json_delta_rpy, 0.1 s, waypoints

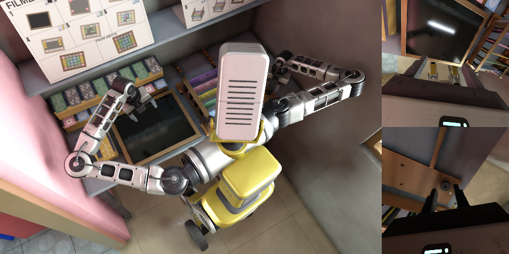R 250 -456 869, 0 7 -100, -87 -50 -3, 39. L 388 149 1048, -2 -21 -98, 0 -98 21, 85. Base. Camera -210 321 2049, 38 -25 -89, -57 -82 -1

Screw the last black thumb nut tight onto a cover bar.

{"right": {"position": {"x": -0.1, "y": 0.5, "z": 0.6}, "rotation": {"roll": 0.0, "pitch": 0.0, "yaw": -0.2}}, "left": {"position": {"x": -0.4, "y": -0.6, "z": 0.3}, "rotation": {"roll": -0.7, "pitch": 0.0, "yaw": -0.1}}, "base": {"forward": -0.2, "left": 0.0, "turn_left": 0.0}}
